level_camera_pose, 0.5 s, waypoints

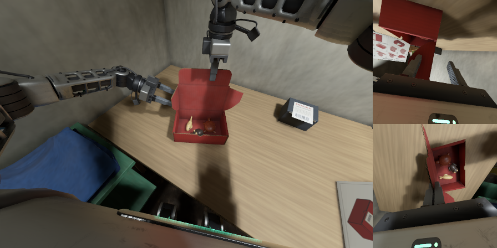R 92 239 401, 0 100 0, -8 0 -100, 2. L -61 347 416, 90 42 -8, 9 0 100, 65. Base. Head 10 52. Camera 476, 0 79 62, 100 0 0
R523560350500600500492500400002 L485587354590542492509500600065 B500500500 E500500

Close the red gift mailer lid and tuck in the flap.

R523561350500600500491500400000 L495587352590542492509500600065
